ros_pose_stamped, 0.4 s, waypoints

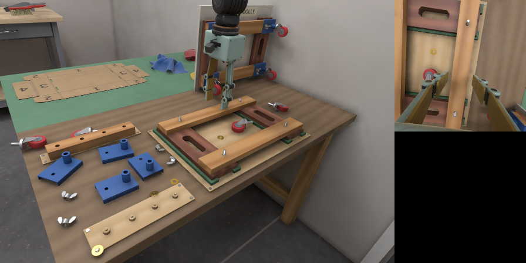R 969 -193 899, 1 0 -100, 100 0 1, 75. Base. Camera 357 417 1297, 64 -55 -54, -62 -79 7
pose: {position: {x: 0.9689, y: -0.1931, z: 0.8985}, orientation: {x: 0.708, y: 0.706, z: 0.002, w: 0.002}}
gripper: {position: 0.0754}
base: {forward: 0.0000, left: 0.0000, turn_left: 0.000}

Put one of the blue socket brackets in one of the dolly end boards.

pose: {position: {x: 0.9688, y: -0.0936, z: 0.9133}, orientation: {x: 0.724, y: 0.690, z: 0.000, w: -0.001}}
gripper: {position: 0.0641}
